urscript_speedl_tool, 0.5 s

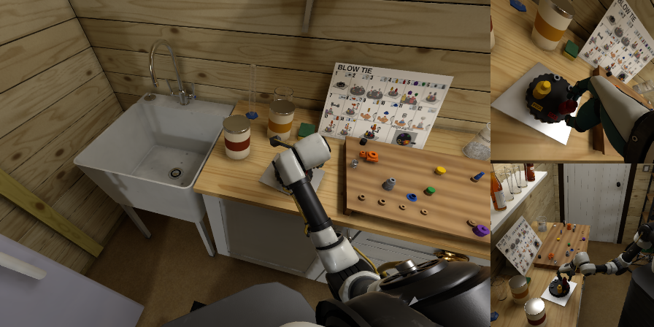R 195 562 468, 0 100 0, 47 0 88, 35, tips 10 23 123, 25 71 125, 8 74 125, -10 42 57, -22 41 51. Base. Head -21 48. Camera 1548, 0 75 67, 100 0 0

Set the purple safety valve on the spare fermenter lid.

speedl(in_tool([-0.002, 0.001, -0.086, 0.00, 0.00, 0.00]), a=5)
rq_move(148)
set_thumb([0.005, -0.001, 0.001])
set_index([-0.002, -0.001, 0.000])
set_middle([-0.001, -0.006, 0.001])
set_ring([0.000, -0.002, 0.012])
set_little([0.001, -0.003, 0.010])
set_base([0.000, 0.000, 0.000])
set_head([0.00, 0.00])
